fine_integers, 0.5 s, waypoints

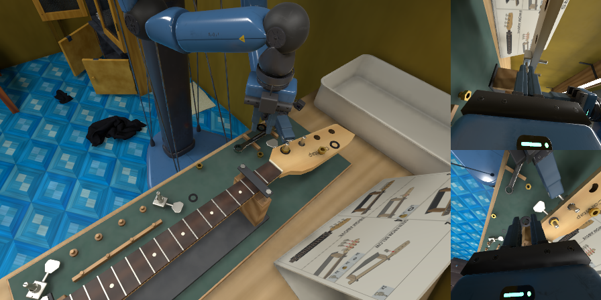R 461 -104 186, 0 0 -100, 80 60 0, 22. L 496 -30 124, 85 -53 0, 0 0 100, 4. Base. Camera 697 -456 605, -44 44 -78, 66 75 6
46140,-10418,18633,14074,28067,9,2201,49639,-3027,12395,14231,7954,7889,372,0,0,0

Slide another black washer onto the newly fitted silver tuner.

53322,-5229,21012,14088,28090,-9,39,49595,-2999,12414,14219,7936,7898,0,6,-5,-2
